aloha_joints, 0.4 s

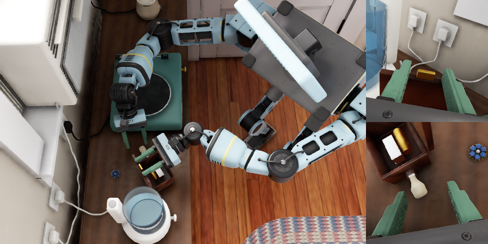R joints 115 55 -68 83 -81 69 -34, 663 -298 79, 29 48 -82, 85 -52 0, 56. L joints 121 -11 -90 64 0 -60 -92, 724 -188 158, 95 -27 -16, -27 -96 0, 44. Torso joints 191. Camera 931 252 1406, -30 -33 -90, -70 72 -2
[2.105, -0.197, -1.574, 1.119, 0.003, -1.045, -1.613, 0.40, 2.000, 0.953, -1.195, 1.453, -1.410, 1.202, -0.601, 0.51, 0.191]

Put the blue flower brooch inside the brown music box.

[2.121, -0.103, -1.558, 1.369, 0.024, -1.201, -1.631, 0.43, 2.037, 0.813, -1.230, 1.200, -1.480, 1.077, -0.495, 0.51, 0.191]
